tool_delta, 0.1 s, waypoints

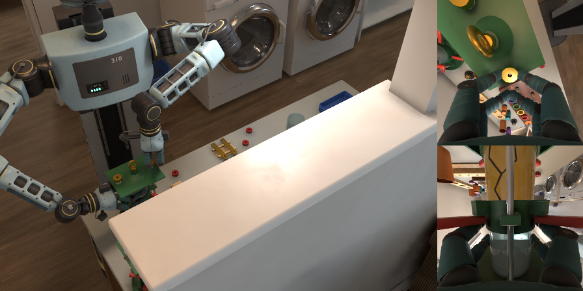R -279 1188 988, 81 21 54, -56 0 83, 69, tips 19 -42 131, 19 43 131, -19 39 132, -19 -38 131. L -212 1104 1023, 0 100 0, -7 0 100, 17, tips 19 16 130, 19 -17 130, -19 -5 126, -19 5 126. Base. Camera 1343, -1 71 70, 100 2 0

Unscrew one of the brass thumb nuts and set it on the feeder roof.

R500500500500499501485t500534492i500450483m500454482r500546483 L500502498500500494485t500468481i500546464m500532474r500468474 B500500500
